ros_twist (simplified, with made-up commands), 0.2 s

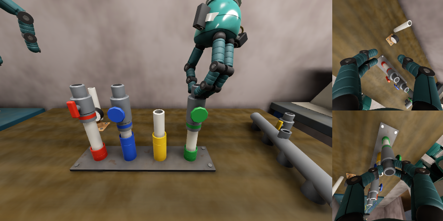R 439 -67 205, -16 22 -96, -91 -41 6, 18, tips 0 -17 144, 12 19 146, -12 18 146. L 456 312 279, 42 0 -91, 69 -64 32, 45, tips 0 32 146, 12 -30 147, -12 -30 146. Base. Head 0 25. Camera 199 0 264, 91 0 -42, 0 -100 0

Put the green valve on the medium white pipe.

right_twist: {linear: {x: -0.003, y: 0.000, z: 0.011}, angular: {x: 0.00, y: 0.00, z: 0.00}}
right_gripper: {position: 0.023}
right_thumb: {thumb_x: 0.000, thumb_y: -0.015, thumb_z: 0.002}
right_index: {index_x: 0.000, index_y: 0.015, index_z: 0.003}
right_middle: {middle_x: 0.000, middle_y: 0.008, middle_z: 0.002}
left_twist: {linear: {x: 0.000, y: 0.000, z: 0.000}, angular: {x: 0.00, y: 0.00, z: 0.00}}
left_gripper: {position: 0.045}
left_thumb: {thumb_x: 0.000, thumb_y: 0.000, thumb_z: 0.000}
left_index: {index_x: 0.000, index_y: 0.000, index_z: 0.000}
left_middle: {middle_x: 0.000, middle_y: 0.000, middle_z: 0.000}
cmd_vel: {linear: {x: 0.000, y: 0.000}, angular: {z: 0.00}}
head: {pan: 0.00, tilt: 0.00}
